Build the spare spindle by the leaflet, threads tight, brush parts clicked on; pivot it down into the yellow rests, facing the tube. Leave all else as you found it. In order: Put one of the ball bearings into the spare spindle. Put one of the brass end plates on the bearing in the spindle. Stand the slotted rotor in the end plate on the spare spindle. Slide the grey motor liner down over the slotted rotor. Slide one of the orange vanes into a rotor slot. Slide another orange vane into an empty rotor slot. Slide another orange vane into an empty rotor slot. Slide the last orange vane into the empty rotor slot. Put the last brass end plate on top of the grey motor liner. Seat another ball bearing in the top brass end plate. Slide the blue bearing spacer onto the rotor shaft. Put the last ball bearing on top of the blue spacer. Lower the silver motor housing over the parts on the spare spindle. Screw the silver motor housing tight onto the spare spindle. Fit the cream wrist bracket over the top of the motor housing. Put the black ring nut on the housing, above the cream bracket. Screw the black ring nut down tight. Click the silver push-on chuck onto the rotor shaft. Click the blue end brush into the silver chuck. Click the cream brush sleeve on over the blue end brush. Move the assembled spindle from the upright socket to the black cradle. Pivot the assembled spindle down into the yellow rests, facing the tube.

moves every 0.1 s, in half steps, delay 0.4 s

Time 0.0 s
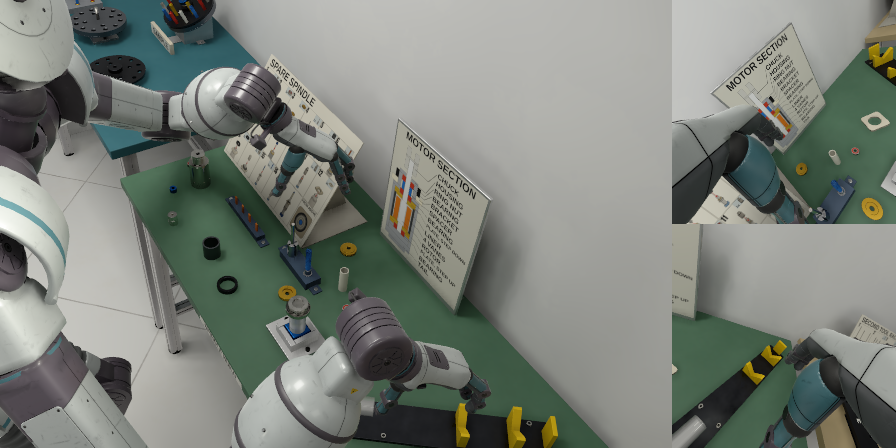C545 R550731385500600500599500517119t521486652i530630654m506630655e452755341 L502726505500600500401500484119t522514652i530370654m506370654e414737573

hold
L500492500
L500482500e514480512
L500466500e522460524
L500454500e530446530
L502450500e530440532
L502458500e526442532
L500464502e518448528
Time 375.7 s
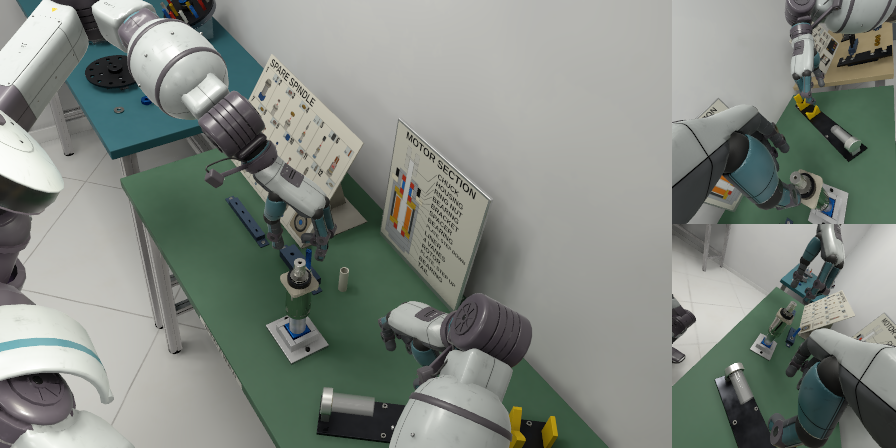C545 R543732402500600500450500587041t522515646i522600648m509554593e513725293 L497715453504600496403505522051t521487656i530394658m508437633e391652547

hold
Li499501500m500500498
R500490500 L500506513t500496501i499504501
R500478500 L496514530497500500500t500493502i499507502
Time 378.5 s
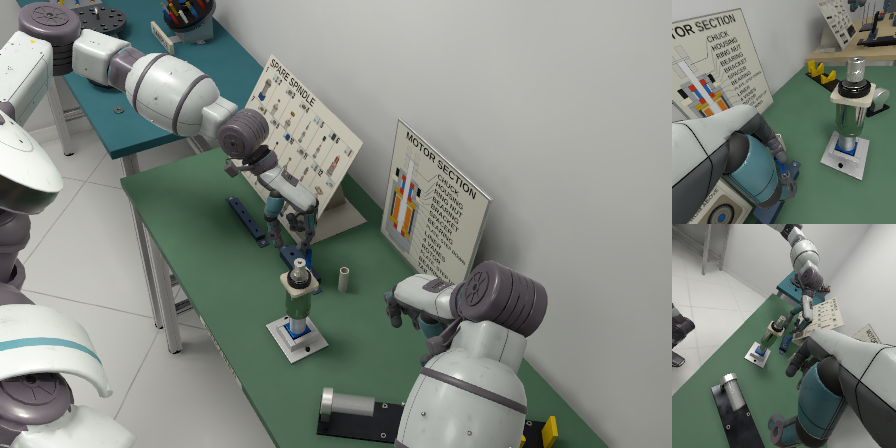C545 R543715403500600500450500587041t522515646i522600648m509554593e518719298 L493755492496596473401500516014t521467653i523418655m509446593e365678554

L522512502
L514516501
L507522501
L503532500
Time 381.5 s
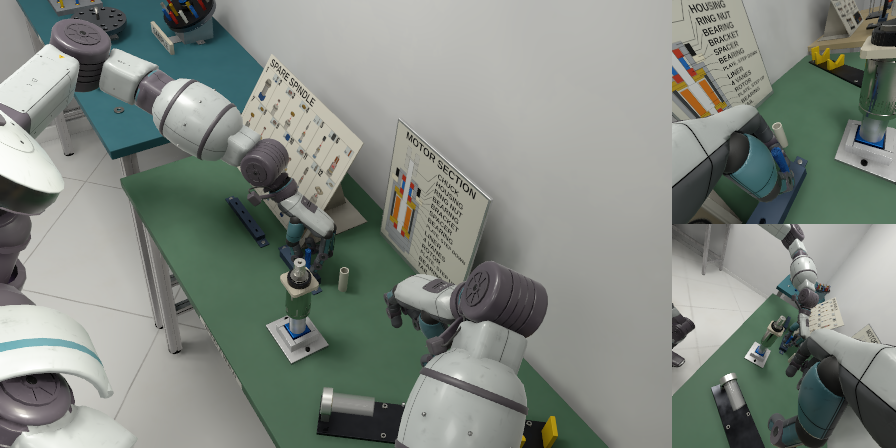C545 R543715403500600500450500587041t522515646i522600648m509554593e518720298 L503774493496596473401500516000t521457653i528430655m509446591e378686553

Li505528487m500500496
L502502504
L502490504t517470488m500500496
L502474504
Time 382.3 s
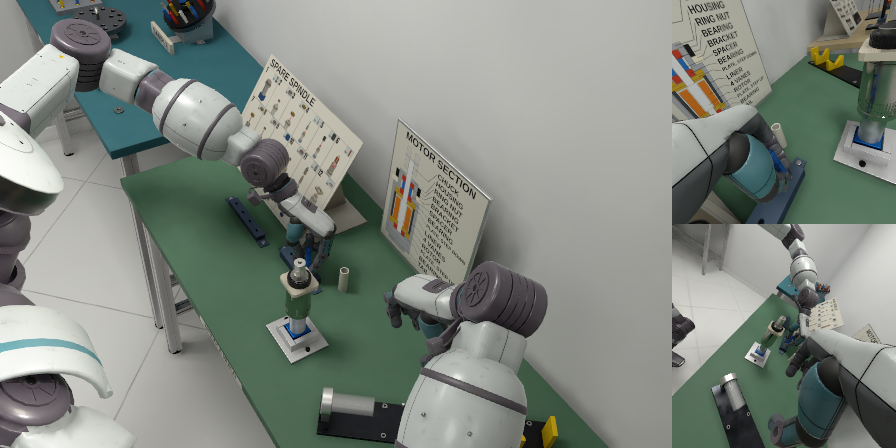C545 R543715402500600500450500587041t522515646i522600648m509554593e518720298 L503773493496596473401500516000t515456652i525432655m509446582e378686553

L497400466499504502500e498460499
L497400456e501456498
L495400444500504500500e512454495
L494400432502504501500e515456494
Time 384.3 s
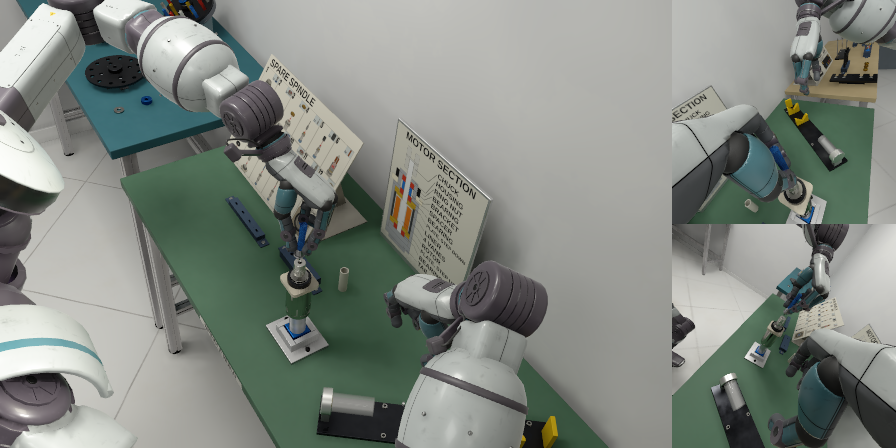C545 R543715403500600500450500587041t522515646i522600648m509554593e518720298 L498715453494596473403500523000t525458653i526430655m509444578e388656548

L499512502502500494500
L499510502
L500506500
L500504500t500485495
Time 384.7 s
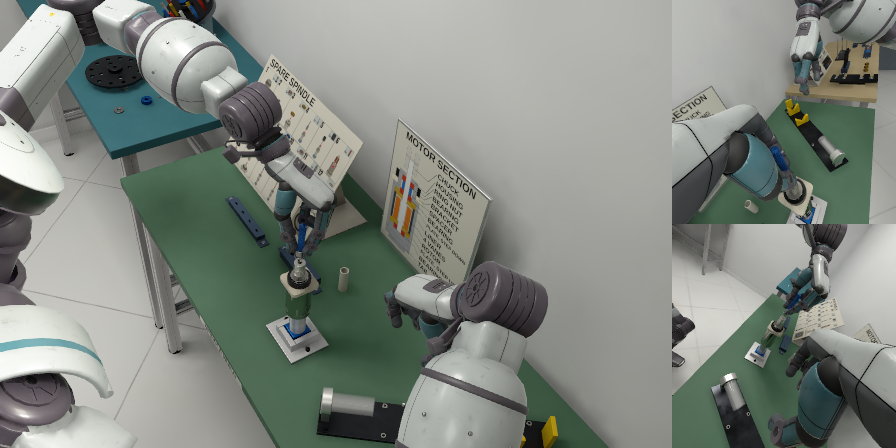C545 R543716403500600500450500587041t522515646i522600648m509554593e518720298 L498716453495596474403501523001t524458653i524430655m509444578e387656549

L500504500
L500504500
L500504500
L500506500
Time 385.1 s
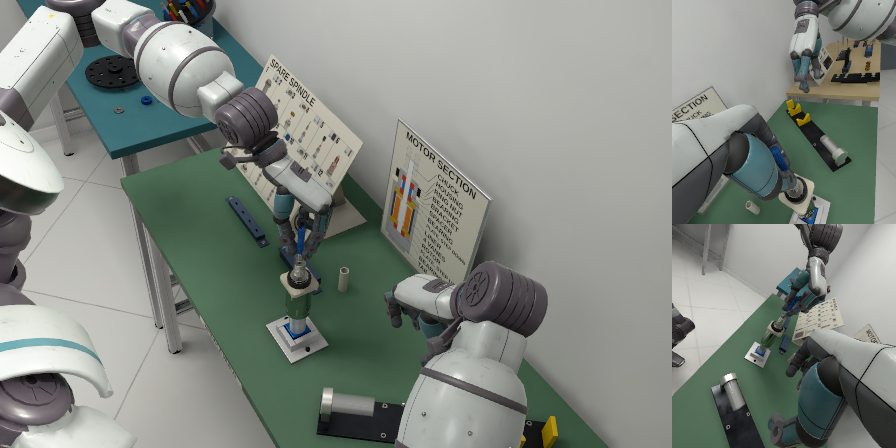C545 R543715403500600500450500587041t522515646i522600648m509554593e518720298 L498718453498597475403504523001t524458653i524430655m509444578e387658549

L500508500
L500506500
L500504500
L500504500
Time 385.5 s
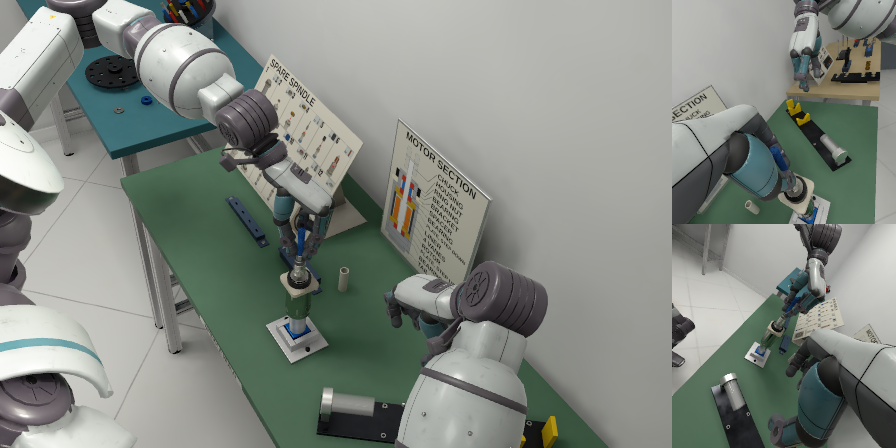C545 R543715403500600500450500587041t522515646i522600648m509554593e518720298 L498719453498597475403504523001t523458653i524430655m509444578e387658549

L500506500
L500500500t500483495i503517494
Lt501479493i504521492
hold
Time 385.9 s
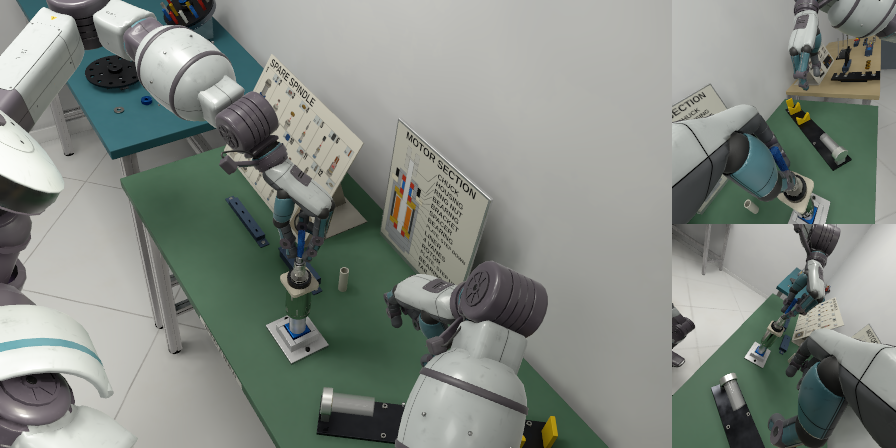C545 R543715403500600500450500587041t522515646i522600648m509554593e518720298 L498720453498597475403504523001t523458653i524430655m509444578e387659549

hold
hold
hold
hold
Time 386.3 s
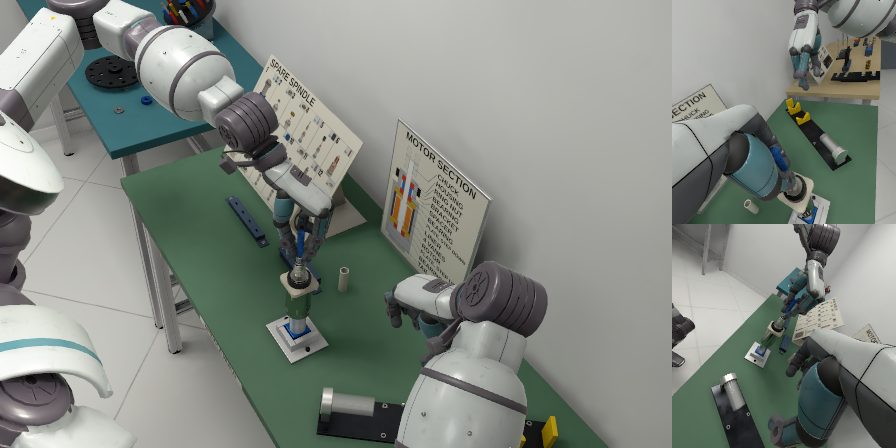C545 R543715403500600500450500587041t522515646i522600648m509554593e518720298 L498720453498597475403504523000t522458653i525430655m509444578e387659549

L500502500t503478492i502521491
L500506500
L500508500t504477492i503522491
L500510500t504474490i505525489
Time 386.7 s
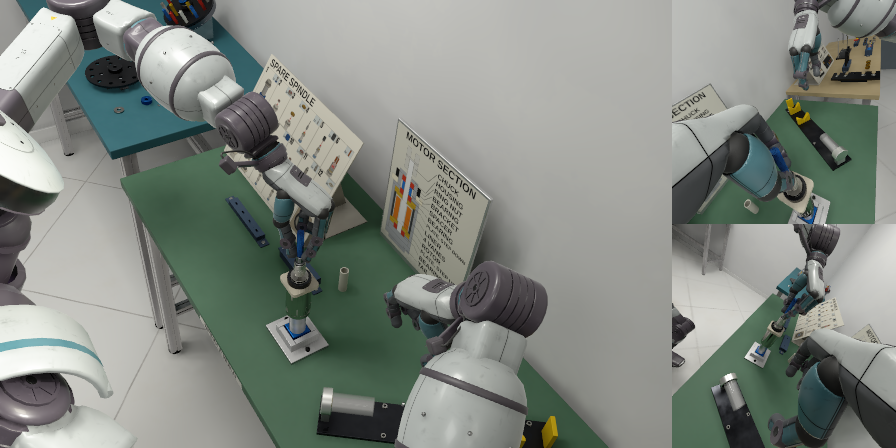C545 R543715403500600500450500587041t522515646i522600648m509554593e518720298 L498720453498597475403504523000t521458653i526430655m509444578e387659549

L500514503t504471488i505528487
L500516503t505469487i506530485
L500518500
L500520500
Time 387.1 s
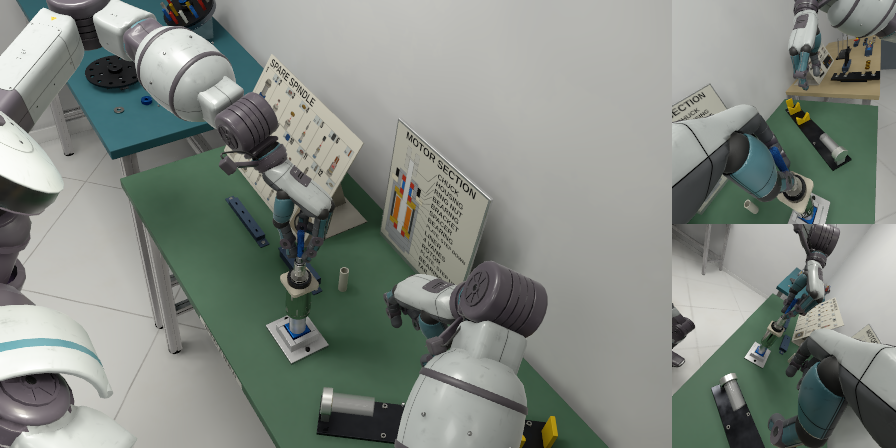C545 R543715402500600500450500587041t522515646i522600648m509554593e518720298 L498720453498597475403504523000t521457653i524430655m509444578e387659549

L502522501
L500524503
L502502501500500500500
hold
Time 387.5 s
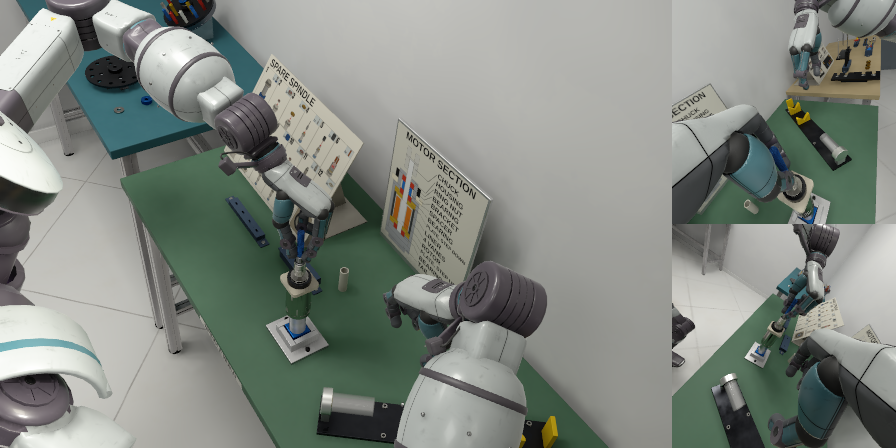C545 R543715402500600500450500587041t522515646i522600648m509554593e518720298 L498721453498597474403504523000t521457653i524431655m509444578e387660549

hold
hold
hold
hold
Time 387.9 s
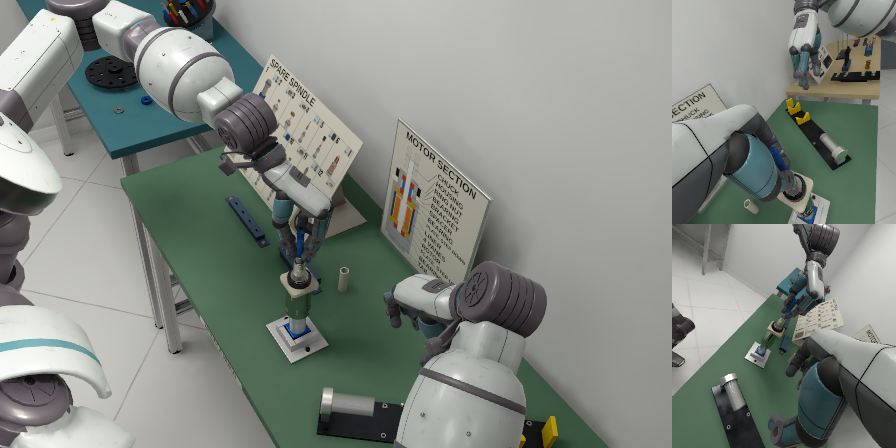C545 R543716403500600500450500587041t522515646i522600648m509554593e518720298 L498721453498597474403504523000t521457652i524430655m509444578e387660549

hold
L499502502
L499498502
L500496500
L500494500
L500492500
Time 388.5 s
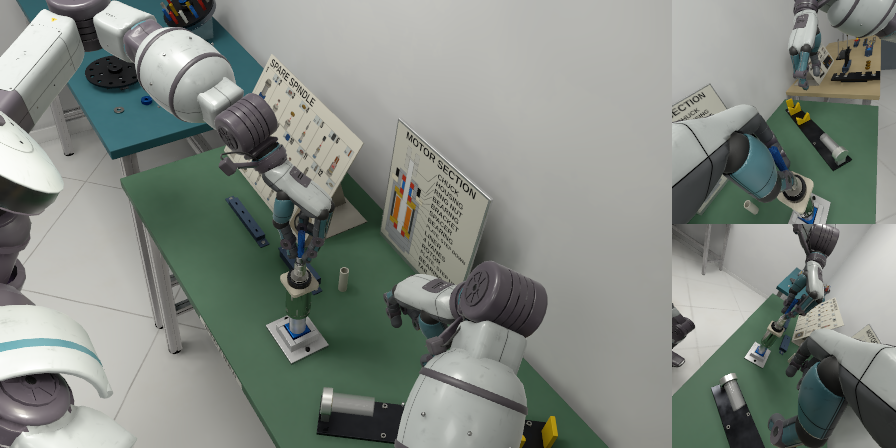C545 R543715403500600500450500587041t522515646i522600648m509554593e518720298 L498721453498597474403504523000t521457652i524430655m509444578e387660549

L500492500
L500490500
L500486500
L500500500
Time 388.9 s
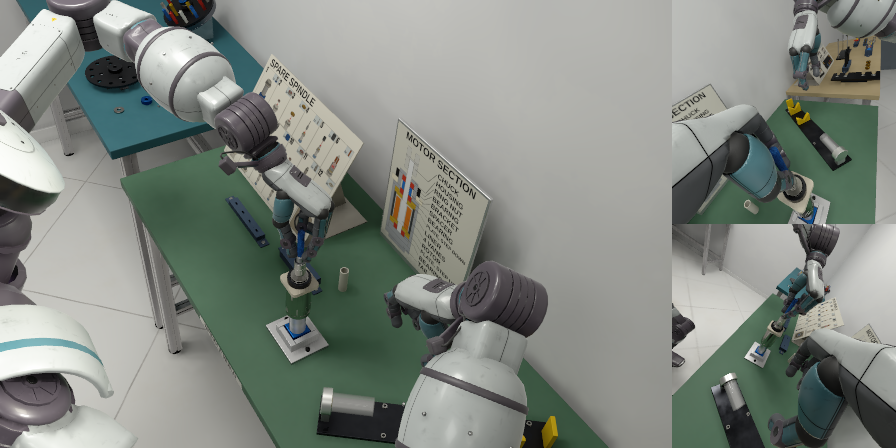C545 R543716403500600500450500587041t522515646i522600648m509554593e518720298 L498720453498597475403504523000t521457652i524430655m509444578e387660549

hold
hold
hold
hold
hold
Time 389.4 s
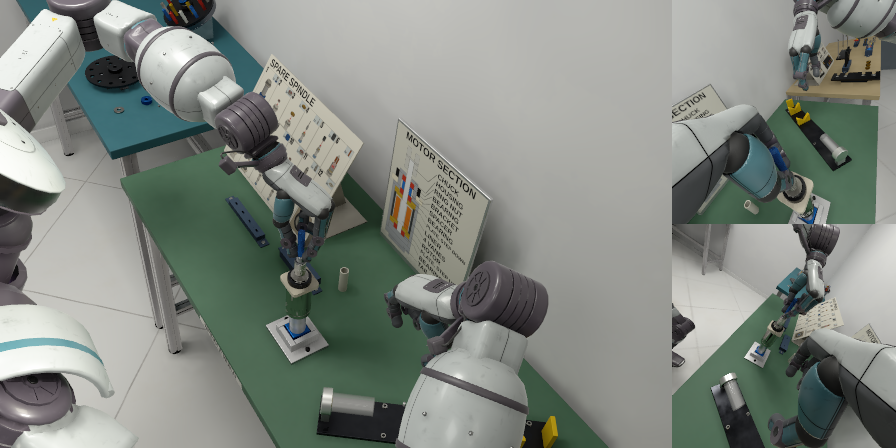C545 R544716403500600500450500587041t522515646i522600648m509554593e518720298 L498720453498597474403504523000t520457652i524430655m509444578e387660549

hold
L499498502t503482494i503518493
Lt500498500i500502500
Lt500501500i500499500
L500498500
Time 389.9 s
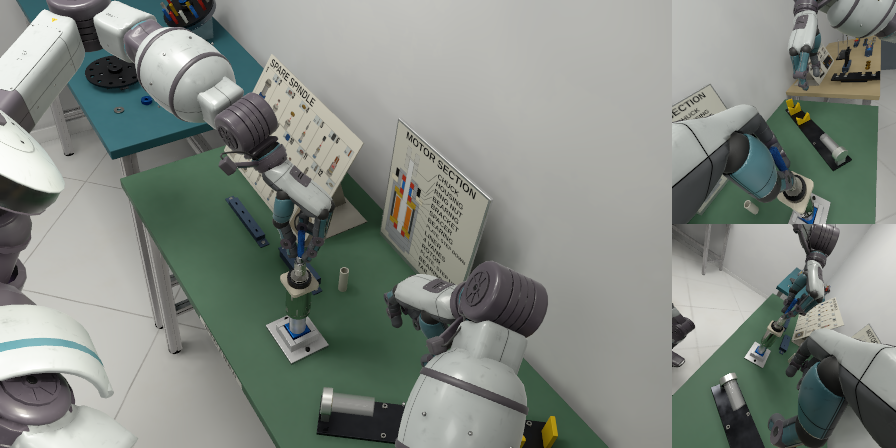C545 R543715403500600500450500587041t522515646i522600648m509554593e518720298 L498720453498597475403504523000t521457652i524430655m509444578e387660549

L500498500t500500499i500500499
Lt500500499i500500499
Lt501504499i500496499
Lt501508500i499490500m500501506
Lt501507501m500501505
Lt501503501i499494501m500501509
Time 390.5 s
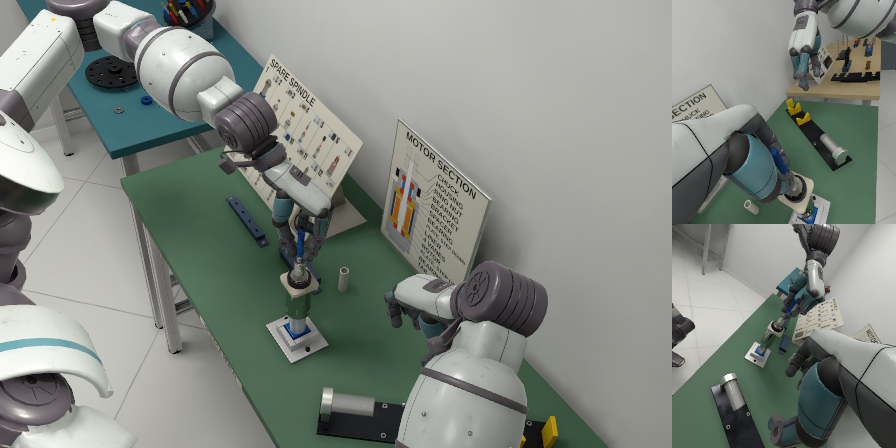C545 R543715403500600500450500587041t522515646i522600648m509554593e518720298 L498720453498597474403504523003t520460653i524428655m509444578e386660549

Lt500499501m500499505
Lm500498505
Li500501500m500500503
L500498500m500500503
